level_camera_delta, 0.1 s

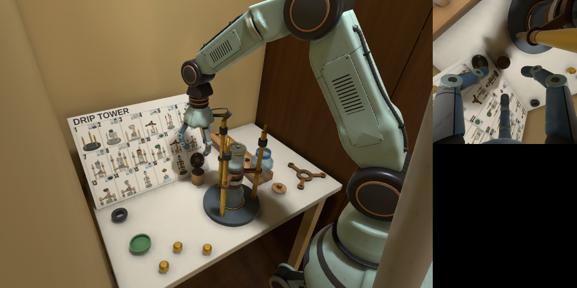R -37 494 708, 1 100 -2, -47 -1 -88, 65, tips 0 -40 147, 35 20 147, -35 20 146. Base. Camera 659, 2 56 83, 100 -4 0

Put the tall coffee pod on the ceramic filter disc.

R496560502502500502501t500500500i500500500m500500500 B500500500
